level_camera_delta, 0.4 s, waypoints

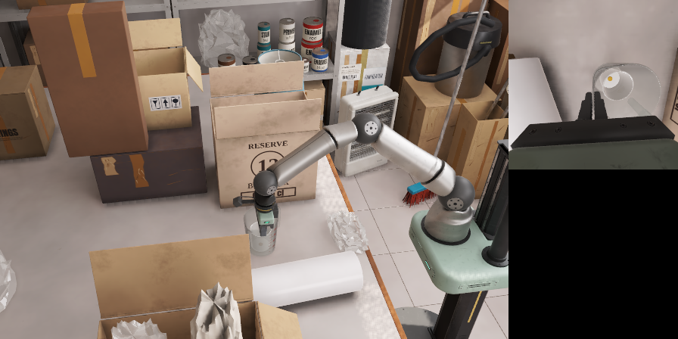R 5 1237 1223, -5 100 6, -14 -7 99, 4. Base. Camera 1372, -1 62 78, 100 2 0

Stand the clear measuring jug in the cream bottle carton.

R507488502500499500501 B500500500
